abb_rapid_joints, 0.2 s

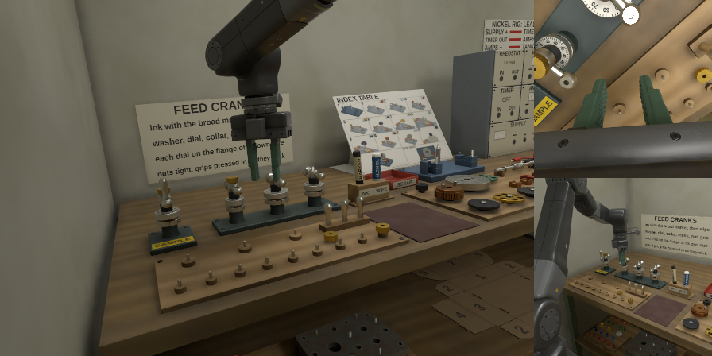R joints -25 47 62 0 71 63, 637 203 986, 0 0 -100, -61 -79 0, 33. Torso joints 466. Camera 19 415 1129, 92 -32 -22, -35 -93 -8
MoveAbsJ [-25.5,47.2,61.9,-0.1,70.7,63.4], vmax, fine, tool0;
g_MoveTo 33.3;
Set_torso [466.1];

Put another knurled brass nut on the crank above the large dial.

MoveAbsJ [-24.9,43.7,70.3,-0.1,65.8,53.3], vmax, fine, tool0;
